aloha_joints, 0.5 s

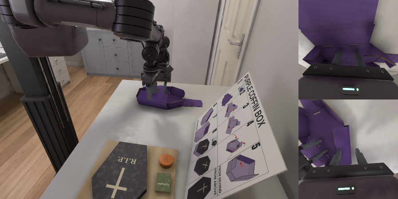R joints 85 18 -107 97 -70 -8 12, 416 -18 888, 1 4 -100, -39 -92 -4, 46. L joints 71 39 -103 84 -47 11 33, 466 94 818, -8 -47 -88, 98 -18 0, 38. Torso joints 791. Base. Camera 388 -748 1320, 2 84 -54, 100 -3 -2
[1.231, 0.678, -1.805, 1.465, -0.820, 0.198, 0.582, 0.34, 1.481, 0.306, -1.864, 1.698, -1.222, -0.133, 0.207, 0.42, 0.791, 0.000, 0.000, 0.000]

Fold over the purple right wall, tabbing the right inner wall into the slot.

[1.220, 0.669, -1.812, 1.452, -0.811, 0.193, 0.576, 0.34, 1.392, 0.342, -1.888, 1.671, -1.034, -0.231, 0.109, 0.42, 0.790, 0.000, 0.000, 0.000]
